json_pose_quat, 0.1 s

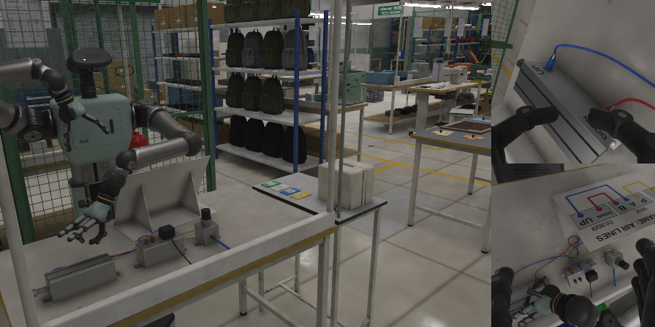R 288 -62 420, 0 35 -94, 0 94 35, 126, tips 0 -75 145, 23 74 147, 0 74 147, -23 74 147. L 535 -144 114, 19 -54 -82, -51 65 -56, 27, tips 0 23 129, 23 -100 131, 0 -22 131, -23 -102 129. Base. Camera 1862 -260 754, -84 47 -29, 49 87 -2
{"right": {"position": [0.288, -0.062, 0.420], "rotation": [0.001, 0.001, -0.984, -0.177], "gripper": 0.126, "thumb": [0.000, -0.075, 0.145], "index": [0.023, 0.074, 0.147], "middle": [0.000, 0.074, 0.147], "ring": [-0.023, 0.074, 0.147]}, "left": {"position": [0.535, -0.144, 0.114], "rotation": [0.011, -0.286, 0.909, -0.302], "gripper": 0.027, "thumb": [0.000, 0.023, 0.129], "index": [0.023, -0.100, 0.131], "middle": [0.000, -0.022, 0.131], "ring": [-0.023, -0.102, 0.129]}, "base": [0.000, 0.000, 0.000]}

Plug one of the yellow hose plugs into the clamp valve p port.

{"right": {"position": [0.288, -0.063, 0.420]}, "left": {"position": [0.528, -0.084, 0.122], "rotation": [0.045, -0.394, 0.876, -0.274], "index": [0.023, -0.103, 0.128], "ring": [-0.023, -0.102, 0.130]}}
